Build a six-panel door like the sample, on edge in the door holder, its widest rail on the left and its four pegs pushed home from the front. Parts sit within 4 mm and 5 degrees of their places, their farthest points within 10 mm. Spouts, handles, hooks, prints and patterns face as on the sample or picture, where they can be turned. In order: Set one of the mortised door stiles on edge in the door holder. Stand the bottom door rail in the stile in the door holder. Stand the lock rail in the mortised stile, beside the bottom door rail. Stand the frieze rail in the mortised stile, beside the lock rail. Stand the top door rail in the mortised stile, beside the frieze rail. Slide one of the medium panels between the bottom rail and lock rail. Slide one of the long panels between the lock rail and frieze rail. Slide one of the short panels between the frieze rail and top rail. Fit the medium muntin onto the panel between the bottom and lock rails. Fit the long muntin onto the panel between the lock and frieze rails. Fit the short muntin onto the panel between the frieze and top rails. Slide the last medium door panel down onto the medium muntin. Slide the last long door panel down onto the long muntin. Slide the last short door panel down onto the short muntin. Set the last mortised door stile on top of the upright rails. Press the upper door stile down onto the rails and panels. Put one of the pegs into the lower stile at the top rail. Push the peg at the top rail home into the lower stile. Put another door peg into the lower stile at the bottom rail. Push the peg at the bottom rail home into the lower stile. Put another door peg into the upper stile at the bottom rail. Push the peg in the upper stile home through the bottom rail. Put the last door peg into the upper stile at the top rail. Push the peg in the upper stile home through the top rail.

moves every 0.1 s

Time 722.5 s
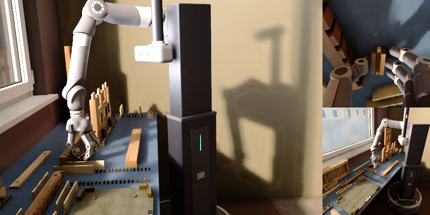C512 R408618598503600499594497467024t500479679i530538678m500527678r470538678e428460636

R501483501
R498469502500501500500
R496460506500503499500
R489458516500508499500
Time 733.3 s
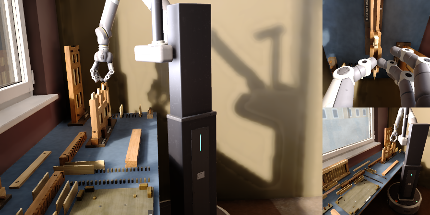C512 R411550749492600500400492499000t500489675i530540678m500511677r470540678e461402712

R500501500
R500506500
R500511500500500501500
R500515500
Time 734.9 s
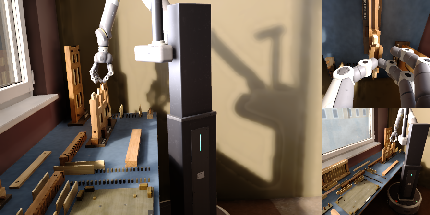C512 R410552750491600501400491499000t500492673i530540678m500511677r470540678e461403713

Rm500499500
Rt500499500i500502500m500501500r500502500
Rt500497500i500503500m500503500r500503500
Rt500495500i500505500m500505500r500505500
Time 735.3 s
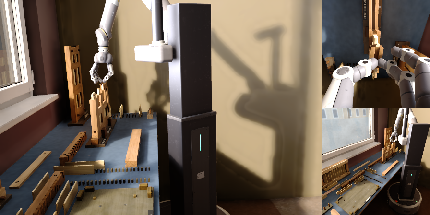C512 R410552750491600501400491499000t500491672i530542678m500512676r470542678e460403713

Rt500486502i500507500m500512501r500507500
Rt500476503i500507500m500520501r500507500
Rt500471503i500503500m500525502r500502500
Rt500473502i500498500m500516501r500498500
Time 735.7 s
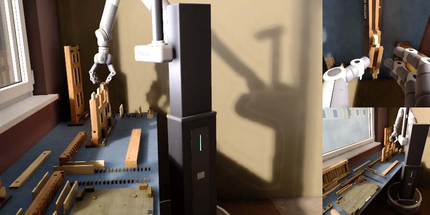C512 R410553750491600501400491499040t500469675i530548678m500533677r470548678e460403713

Rt500490501i500495500m500505501r500495500
Rt500499501i500493500m500498501r500494500
Rt500504500i500493500m500497500r500493500
Ri500493500m500498500r500493500
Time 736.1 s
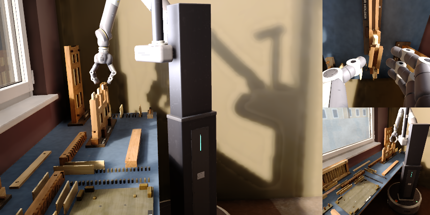C512 R410553750491600501400491499047t500464676i530541678m500533678r470541678e460403713

Rt500502500i500493500r500492500
Ri500493500r500493500
hold
hold
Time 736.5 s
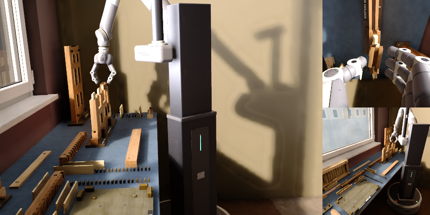C512 R410553750491600501400491499045t500465676i530533678m500533678r470533678e460403713

hold
Ri500499500
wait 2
R500499499501501500500
R500499498502502499500
R501499497503502498500
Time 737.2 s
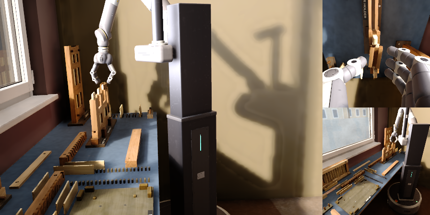C512 R410553749492600503400492501045t500465676i530533678m500533678r470533678e459403712

R501499498503502498500
R500498498503502499500
R500499497503502499500
R501499498503502498500
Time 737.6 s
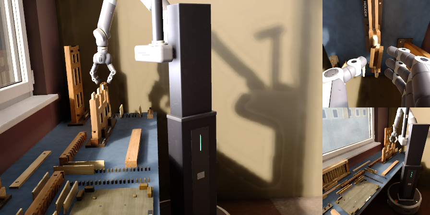C512 R410552748494600508400494503045t500465676i530533678m500533678r470533678e457402707

R500499498503502498500
R500499498503502499500
R500501498502501499500
R500506499502501499500
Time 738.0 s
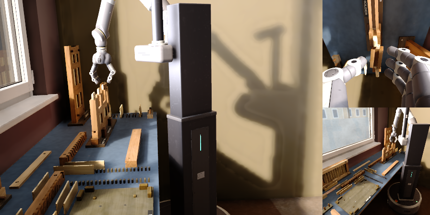C512 R410552748496599511400495506045t500465676i530533678m500533678r470533678e455402702

R500511501
R500513502
R500512502
R500511501
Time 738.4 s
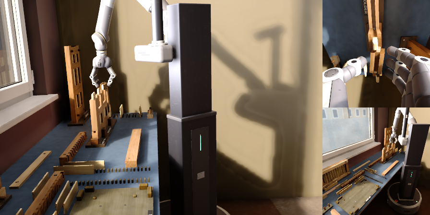C512 R410558748497599512400496506045t500465676i530533678m500533678r470533678e452406703

R500507500
R500503500
hold
hold
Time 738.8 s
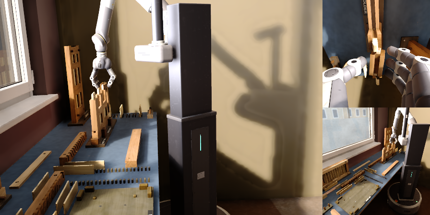C512 R410559749497599512400496506045t500465676i530533678m500533678r470533678e451407704

Rt500508500i500506500m500492500r500506500
Rt500511502m500488498
Rt500511501m500487497r500505500
Rt500512500m500487496
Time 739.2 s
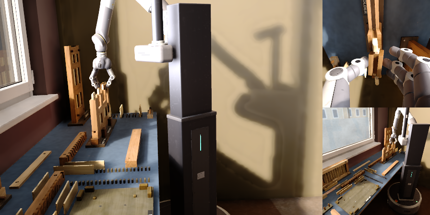C512 R410559748497599512400496506027t500473677i530538678m500524677r470538678e451407704

Rt500514499m500488496
Rt500514498m500488496
Rt500516497
Rt500516496m500486495
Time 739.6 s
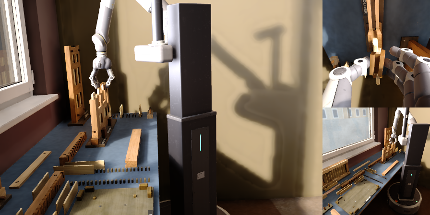C512 R410559748497599512400496506025t500478678i530538678m500526677r470539678e451407704

Rt500514496
Rm500483494
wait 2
R499500501499499498500
R499500501499498497500
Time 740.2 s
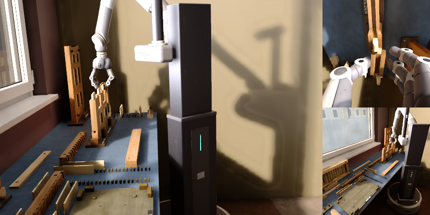C512 R410559749498599512400497505025t500479678i530538678m500527677r470539678e451407704

R500500501499498497500
R500499501499498497500
R499499501499498496500
R499499500500498496500
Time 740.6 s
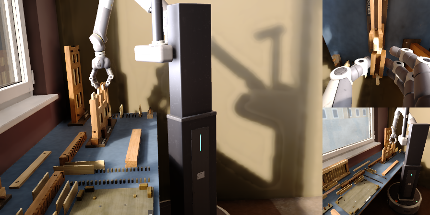C512 R410559749502599510400502502025t500479678i530538678m500527677r470539678e449409704

R499499500500497496500
R500499500499497496500
R500499501498498497500
R500499501497499497500
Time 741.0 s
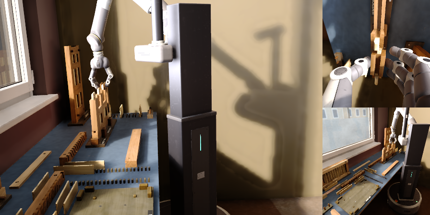C512 R410559749508599509400508498025t500479678i530538678m500527677r470539678e447410703

R500499501497499497500
R500498501497499498500
R500498501496499498500
R500498501496499498500
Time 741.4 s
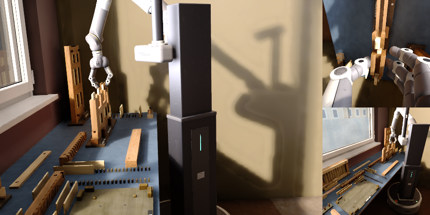C512 R410558749512599504401512496025t500479678i530538678m500527677r470539678e447411706

R500498501497500498500
R501499500497500498500
hold
hold
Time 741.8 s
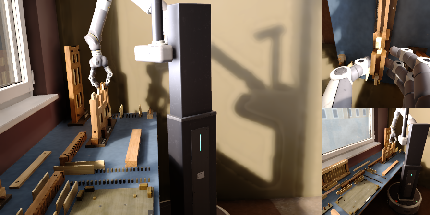C512 R410558749514599500401514495025t500479678i530538678m500527677r470539678e447413708

R500499500
hold
hold
hold
R501501500500499500500
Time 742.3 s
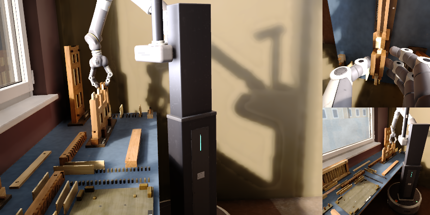C512 R410557749514599500401514495025t500479678i530538678m500527677r470539678e447412708

R502502500501499500500
R502503500501499500500
R501503500500498500500
R500503500500498500500
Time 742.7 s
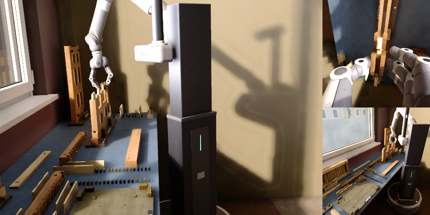C512 R410559749514599501401514493025t500479678i530538678m500527677r470539678e447413708

R500504500500498500500
R501505499
R501505500
R500506501
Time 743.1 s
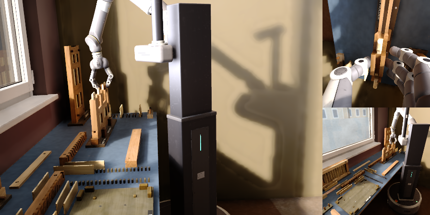C512 R411560749514599502401514491025t500479678i530538678m500527677r470539678e446414708

R500506500
hold
R500501500
hold
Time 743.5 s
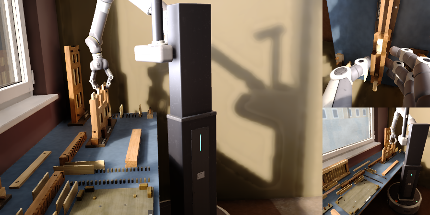C512 R410562749514599502401514491025t500479678i530538678m500527677r470539678e446415709

hold
R501502500
R501504500499501500500
R501506500499502500500
R501506500500502500500
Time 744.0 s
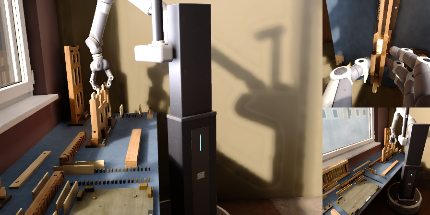C512 R411563749514599501401514493025t500479678i530538678m500527677r470539678e445416710

R502505500500502500500
R503504500499502500500
R503505501499502500500
R502504501500502500500
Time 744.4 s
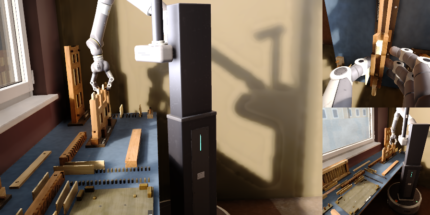C512 R412565749514599500401514495025t500479678i530538678m500527677r470539678e445417711

R501502500
hold
hold
R500507500
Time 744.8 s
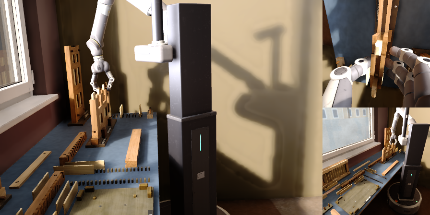C512 R412566749514599500401514497025t500479678i530538678m500527677r470539678e445417711

R499514500499500501500
R499519500499499501500
R500521501
R500523501
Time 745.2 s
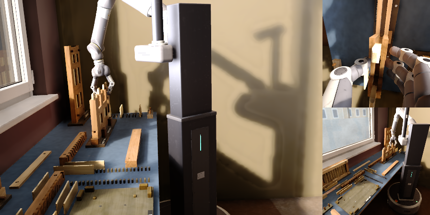C512 R412573749514599499401513496025t500479678i530538678m500527677r470539678e442422713

R500524500e490517504
R500519500e492514503
R500514500e495510503
R500510500e497507502
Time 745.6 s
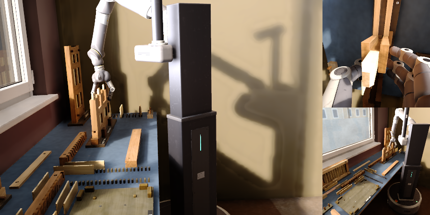C512 R411581749514599499401514496025t500479678i530538678m500527677r470539678e439428715

R500507500e498505502
R500504500e499502501
hold
hold
Rt500492500m500508500
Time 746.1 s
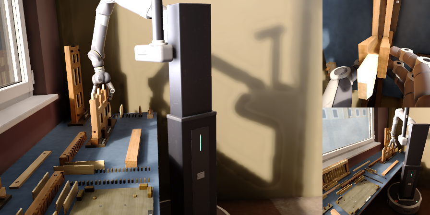C512 R411583749513599499401513496025t500479678i530538678m500527677r470539678e438429715

Rt500491498
Rt500493497m500508500
Rt500491498m500510500
Rm500506500
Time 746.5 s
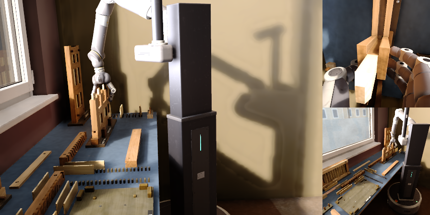C512 R411583749513599499401513496041t500472676i530538678m500536677r470539678e438430715

Rt500496500m500503501
Rt500499500m500500501
Rt500501500
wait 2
R500493500t500501500
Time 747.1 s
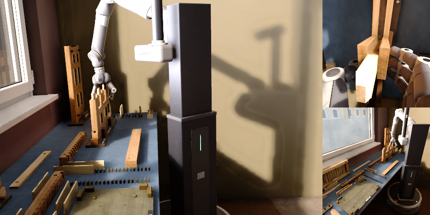C512 R411583749513599499401513496047t500468676i530538678m500539678r470539678e438429715

R500484500
R501473500
R500463500
R500457500
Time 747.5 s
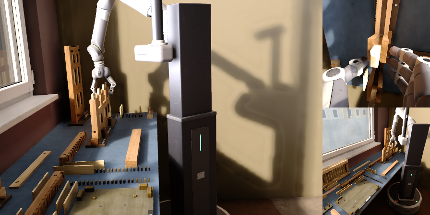C512 R411572749513599499401513495047t500469676i530538678m500539678r470539678e443421713

R500454501
R501457500
R500463500
R500473500
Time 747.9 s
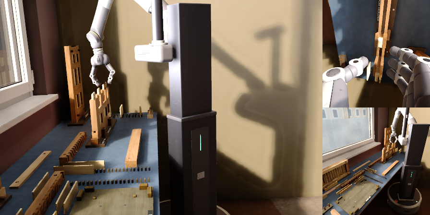C512 R411553749513599499401513496047t500469676i530538678m500539678r470539678e451409708

R500483500
R500492500
R500498501
hold
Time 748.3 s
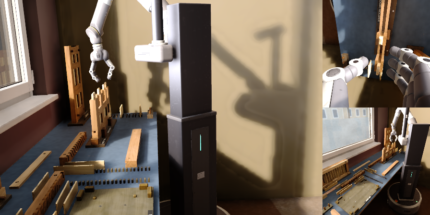C512 R411548749513599499401513495047t500469676i530538678m500539678r470539678e453406707

R500500500
hold
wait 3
R500500499
hold
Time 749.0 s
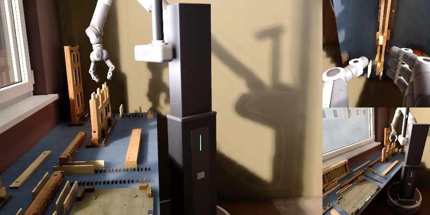C512 R411548749513599499401513496047t500469676i530538678m500539678r470539678e453406707

hold
hold
R503496507500500501500t500505500i500492500m500492500r500491500
R506492516i500488500m500488500r500488500
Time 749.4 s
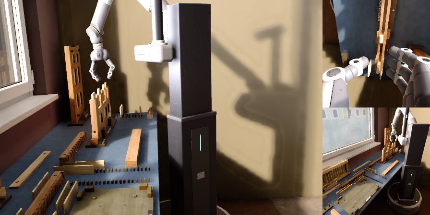C512 R412547751513599499401513496041t500471676i530535678m500535678r470535678e453406707

R510490527500501503500t500505500i500488500m500488500r500488500e509497509
R513490536500501504500t500505500i500488500m500488500r500488500
R515496543501501504500t500504500i500495500m500495500r500495500
R516505546501500505500i500495500m500495500r500495500
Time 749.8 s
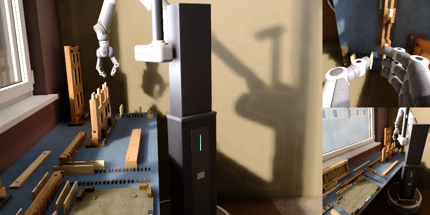C512 R417545768507600499400507497024t500476676i530523678m500524678r470523678e458405714

R516516545500500505500t500503499i500499499m500499499r500498499
R514525541500501504500t500508498i500496499m500496499r500496499
R512533536501501503500t500502500i500499500m500499500r500499500
R511538532501500504500t500505498i500497499m500497499r500497499
